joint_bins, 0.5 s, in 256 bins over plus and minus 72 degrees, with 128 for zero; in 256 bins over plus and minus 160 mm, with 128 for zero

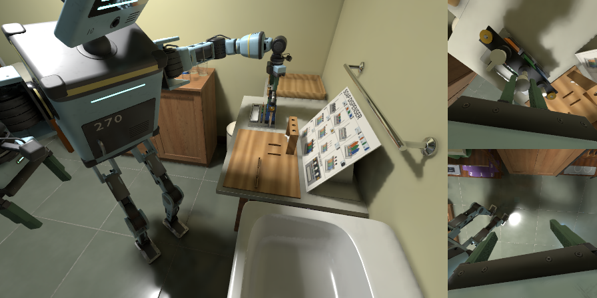R joints 118 70 -65 134 -74 99 -162, 363 -273 296, 10 12 -99, 75 -66 -1, 110. L joints 129 107 -95 80 85 -95 -144, 256 746 185, 0 0 -100, 90 -44 0, 26. Torso joints 402. Base. Camera 823 -210 657, -54 54 -64, 72 70 -1

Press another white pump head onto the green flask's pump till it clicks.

128 128 128 128 128 128 128 255 128 128 127 128 129 130 128 38 128 128 128 128
